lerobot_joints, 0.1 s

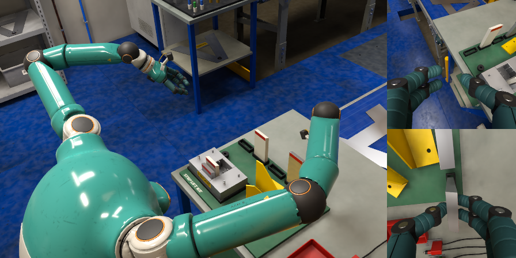R joints 112 54 -84 69 -78 89 -138, 603 -199 141, 1 -1 -100, 100 -5 1, 8, tips 0 -12 145, 12 13 146, -12 13 146. L joints 95 119 -66 129 -73 44 -82, 465 316 251, 63 -34 -70, -48 -88 0, 25, tips 0 22 145, 12 -21 146, -12 -21 146. Torso joints 442. Base. Camera -90 -722 1038, 37 67 -64, 84 -54 -8
{"right_j1.pos": 111.9, "right_j2.pos": 53.7, "right_j3.pos": -83.5, "right_j4.pos": 69.5, "right_j5.pos": -77.7, "right_j6.pos": 89.5, "right_j7.pos": -137.7, "right_grip.pos": 6, "right_thumb_x.pos": 0.0, "right_thumb_y.pos": -11.6, "right_thumb_z.pos": 144.8, "right_index_x.pos": 11.5, "right_index_y.pos": 12.9, "right_index_z.pos": 146.2, "right_middle_x.pos": -11.5, "right_middle_y.pos": 13.1, "right_middle_z.pos": 146.3, "left_j1.pos": 95.3, "left_j2.pos": 118.7, "left_j3.pos": -66.2, "left_j4.pos": 128.6, "left_j5.pos": -73.0, "left_j6.pos": 43.6, "left_j7.pos": -81.7, "left_grip.pos": 20, "left_thumb_x.pos": 0.0, "left_thumb_y.pos": 21.5, "left_thumb_z.pos": 145.2, "left_index_x.pos": 11.5, "left_index_y.pos": -21.1, "left_index_z.pos": 146.5, "left_middle_x.pos": -11.5, "left_middle_y.pos": -20.6, "left_middle_z.pos": 146.5, "t1.pos": 441.8, "forward.pos": 0.0, "left.pos": 0.0, "turn_left.pos": 0.0}

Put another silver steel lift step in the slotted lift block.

{"right_j1.pos": 115.8, "right_j2.pos": 53.5, "right_j3.pos": -83.4, "right_j4.pos": 67.1, "right_j5.pos": -75.7, "right_j6.pos": 93.3, "right_j7.pos": -130.3, "right_grip.pos": 0, "right_thumb_x.pos": 0.0, "right_thumb_y.pos": 16.6, "right_thumb_z.pos": 127.0, "right_index_x.pos": 11.5, "right_index_y.pos": -10.3, "right_index_z.pos": 134.9, "right_middle_x.pos": -11.5, "right_middle_y.pos": -10.1, "right_middle_z.pos": 135.0, "left_j1.pos": 95.1, "left_j2.pos": 118.7, "left_j3.pos": -66.5, "left_j4.pos": 128.7, "left_j5.pos": -73.2, "left_j6.pos": 43.4, "left_j7.pos": -81.7, "left_grip.pos": 20, "left_thumb_x.pos": 0.0, "left_thumb_y.pos": 21.9, "left_thumb_z.pos": 144.9, "left_index_x.pos": 11.5, "left_index_y.pos": -21.4, "left_index_z.pos": 146.5, "left_middle_x.pos": -11.5, "left_middle_y.pos": -20.6, "left_middle_z.pos": 146.2, "t1.pos": 442.6, "forward.pos": -0.1, "left.pos": 0.0, "turn_left.pos": 0.0}
